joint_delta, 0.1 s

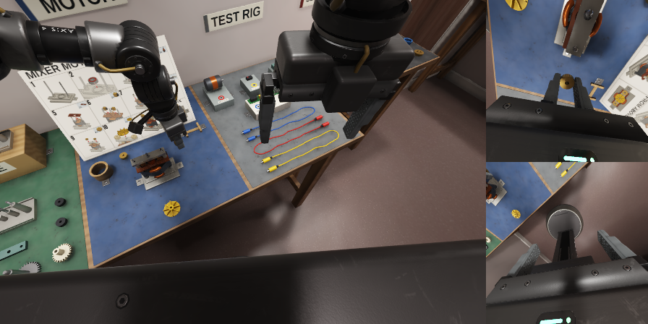R joints 137 21 -82 135 -70 47 -144, 298 -108 404, 0 0 -100, 0 -100 0, 110. L joints 100 21 -113 100 -70 5 108, 521 168 116, 0 0 -100, 87 50 0, 25. Torso joints 794. Base. Camera 119 -5 623, 52 -4 -85, -7 -100 0

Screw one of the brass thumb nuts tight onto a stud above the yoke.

R502500501499499502499500 L537533495547494523743495 T498 B500500500
